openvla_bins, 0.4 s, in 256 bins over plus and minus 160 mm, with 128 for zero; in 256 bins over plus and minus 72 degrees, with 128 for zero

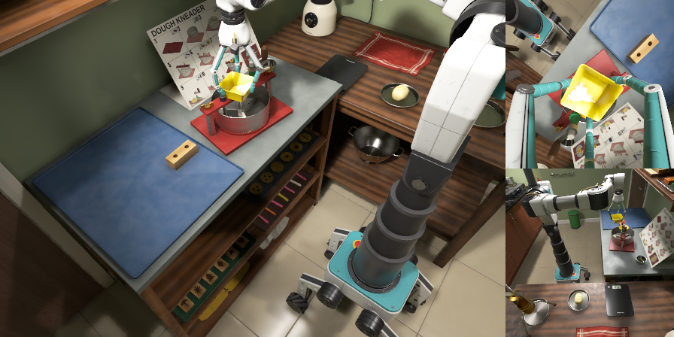R -43 -247 1017, 3 63 77, -89 -33 31, 84, tips 0 -43 199, 45 25 199, -44 24 199. Base. Camera 1677, -5 -63 -78

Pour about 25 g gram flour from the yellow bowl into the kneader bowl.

102 134 129 128 131 131 101 128 128 128 128 128 128 129 129 127 128 128 128
